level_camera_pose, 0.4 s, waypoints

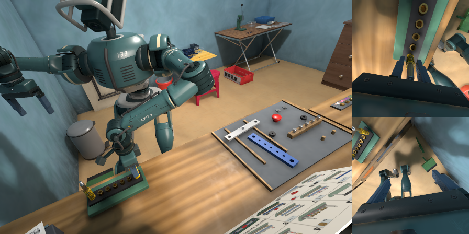R -577 313 538, 0 100 0, -100 0 7, 110. L -234 548 411, -1 100 0, -45 0 89, 31. Base. Camera 623, -8 60 80, 99 13 0
R356578385500600500400500507110 L442637353499600500455500589031 B500500500

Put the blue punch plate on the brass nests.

L442633353
